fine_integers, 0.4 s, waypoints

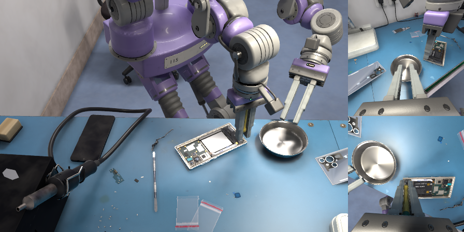R 455 -231 795, 0 -1 -100, -33 -94 0, 11. L 512 -136 826, 26 -80 -54, -95 -30 0, 18. Camera 764 -653 1365, -58 42 -70, 64 77 -7
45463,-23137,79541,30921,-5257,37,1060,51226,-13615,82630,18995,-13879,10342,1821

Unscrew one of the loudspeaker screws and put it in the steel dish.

45465,-23139,79859,29698,-10088,13,0,51243,-13638,82620,18998,-13878,10337,1821
